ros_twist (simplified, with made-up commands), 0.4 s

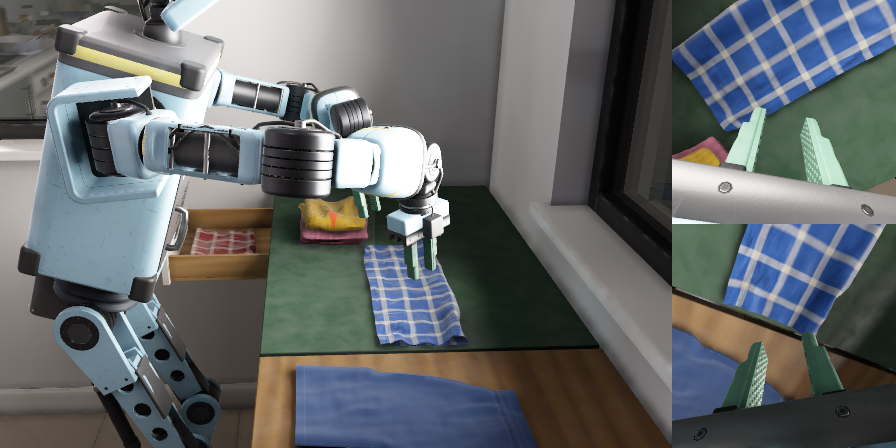R 535 -198 954, 10 5 -99, 78 61 11, 34. L 465 104 953, 20 -7 -98, -67 -74 -8, 34. Base. Camera 328 -1394 1533, 4 92 -38, 100 -4 0

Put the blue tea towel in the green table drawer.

right_twist: {linear: {x: 0.057, y: 0.007, z: 0.029}, angular: {x: -0.08, y: 0.05, z: 0.53}}
right_gripper: {position: 0.034}
left_twist: {linear: {x: 0.019, y: -0.071, z: 0.023}, angular: {x: -0.06, y: 0.08, z: 0.62}}
left_gripper: {position: 0.034}
cmd_vel: {linear: {x: 0.000, y: 0.000}, angular: {z: 0.000}}
